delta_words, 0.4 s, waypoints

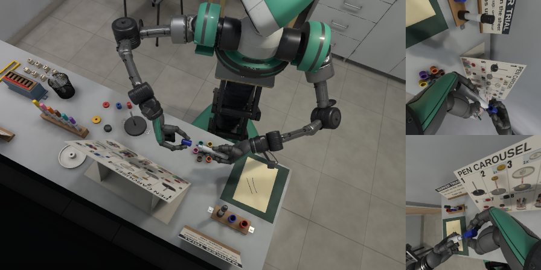R -6 802 364, 91 39 -12, -37 68 -63, 13, tips 16 32 124, 24 60 125, 7 60 125, -10 42 57, -22 41 52. L 102 845 347, -96 -25 8, 26 -91 31, 12, tips 15 -33 124, 23 -61 126, 7 -59 125, -10 -42 58, -22 -41 52. Base. Camera 1072, 6 90 44, 100 -7 0

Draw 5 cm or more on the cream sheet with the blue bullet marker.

R right 8 down 1 cw 2 tipleft 3 close 13t501518494i498492498m499491496r499500499l500500500 L right 0 tipaway 0 close 12t500493498i500502499m500503499r500500500l500500500 B500500500
